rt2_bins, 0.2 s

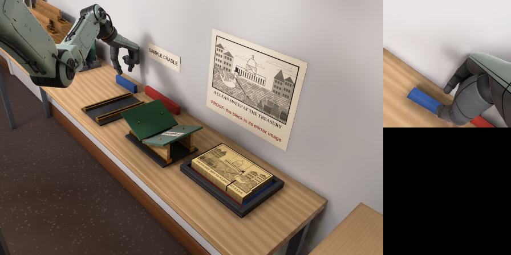R 778 99 83, 0 0 -100, 88 -48 0, 14, tips 19 33 149, 21 79 150, 8 53 89, -14 49 79. Base. Camera -346 -540 646, 80 25 -55, 32 -95 5

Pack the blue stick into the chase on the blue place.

0 128 128 118 128 128 129 223 128 128 128 128 128 128 128 128 128 128 128 128 128 128 128
